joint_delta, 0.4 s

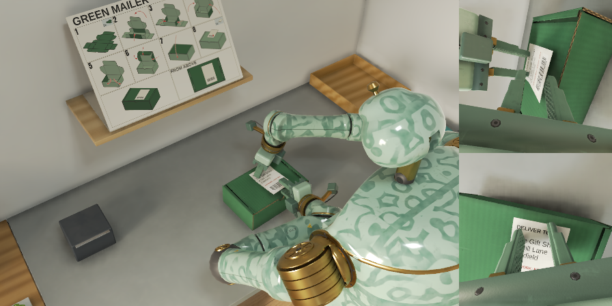R joints 72 17 -70 84 87 -104 68, 569 -44 850, 23 11 -97, 43 -90 0, 32. L joints 57 11 -96 111 13 -114 39, 462 -48 863, 93 -15 -34, -34 0 -94, 27. Torso joints 278. Base. Camera -250 655 1982, 58 -41 -70, -59 -80 -2

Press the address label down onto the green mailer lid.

R505530490590534462575500 L506655487670493478506515 T499 B500500500
